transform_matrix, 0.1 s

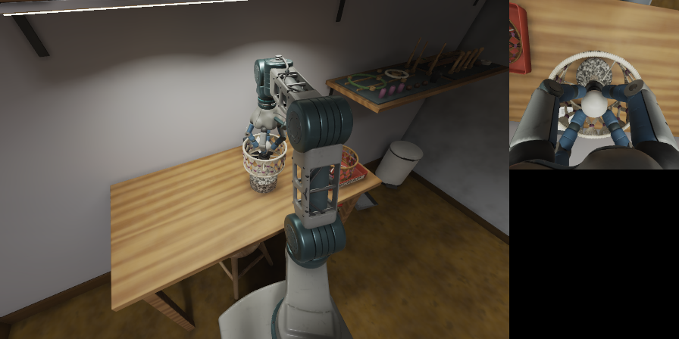R 590 -88 216, 0 0 -100, 49 87 0, 45, tips 0 -31 157, 30 0 157, 0 33 157, -33 0 157. Base. Head -18 45. Camera 17 138 699, 67 -22 -71, -31 -95 0
matrix: -0.874 0.486 -0.001 0.590 0.486 0.874 0.002 -0.088 0.002 0.001 -1.000 0.216; gripper: 0.045; thumb: 0.000 -0.031 0.157; index: 0.030 0.000 0.157; middle: 0.000 0.033 0.157; ring: -0.033 0.000 0.157
base: 0.000 0.000 0.000
head: -0.313 0.785

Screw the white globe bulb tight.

matrix: -0.866 0.501 -0.001 0.590 0.501 0.866 0.002 -0.088 0.001 0.001 -1.000 0.216; gripper: 0.039; thumb: 0.000 -0.027 0.157; index: 0.031 0.000 0.157; middle: 0.000 0.029 0.157; ring: -0.029 0.000 0.157
